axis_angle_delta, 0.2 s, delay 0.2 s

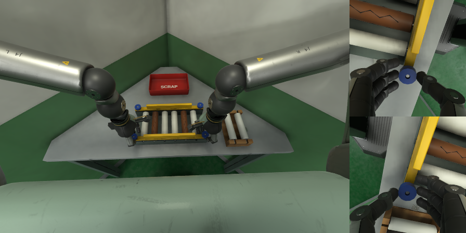R 357 -147 93, 1 1 -100, 94 35 1, 29, tips 0 -25 145, 23 22 146, 0 22 147, -23 22 146. L 357 171 94, 1 0 -100, -99 -15 0, 28, tips 0 24 145, 23 -22 146, 0 -22 147, -23 -22 146. Base. Head -2 59. Camera 123 -2 640, 51 -2 -86, -3 -100 0

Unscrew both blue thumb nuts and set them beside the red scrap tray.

right position: 0.0 -0.1 0.0; rotation: 0.00 0.00 1.00 11.5; gripper: 0.0; thumb: 0.0 2.4 -1.0; index: 0.0 -1.2 -0.3; middle: 0.0 -1.3 -0.4; ring: 0.0 -1.2 -0.3
left position: -0.1 -0.1 0.0; rotation: 0.00 0.00 1.00 11.5; gripper: 1.0; thumb: 0.0 -1.8 -0.7; index: 0.0 0.9 -0.2; middle: 0.0 1.1 -0.3; ring: 0.0 1.0 -0.2
base: 0.0 0.0 0.0
head: -0.1 0.0
